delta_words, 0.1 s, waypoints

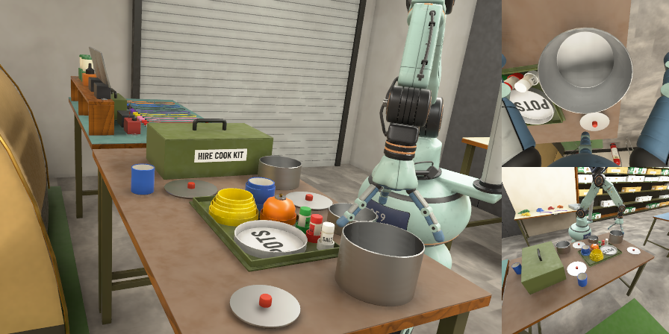R 316 348 849, 0 100 0, -21 0 -98, 142, tips 0 -109 127, 95 54 129, -92 53 133. Base. Camera 490, 3 28 96, 100 -9 0

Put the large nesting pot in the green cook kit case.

R down 6 cw 1t500503502i496498504m501499499 B500500500
